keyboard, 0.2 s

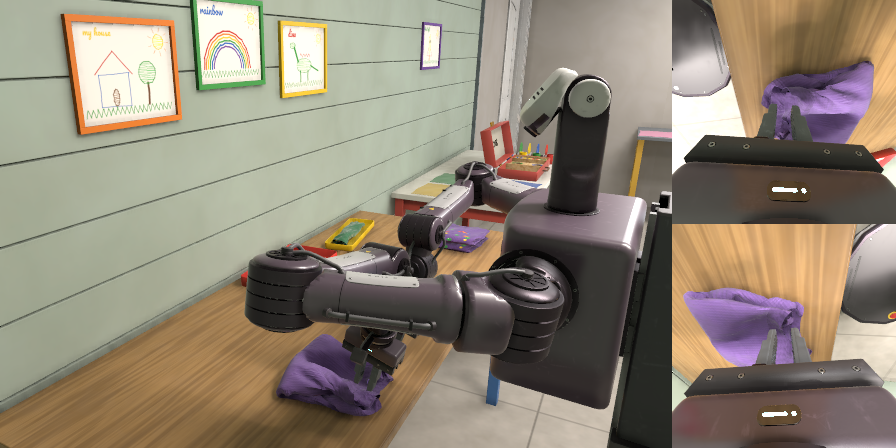R 108 630 1046, -30 95 0, 83 26 -49, 20. L 61 630 939, -14 96 26, -83 -26 50, 20. Base. Camera 1486, 0 31 95, 100 0 0

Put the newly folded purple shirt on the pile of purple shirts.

R> a1 r4 w2 k1 l2 L> a2 r4 w1 k1 l2
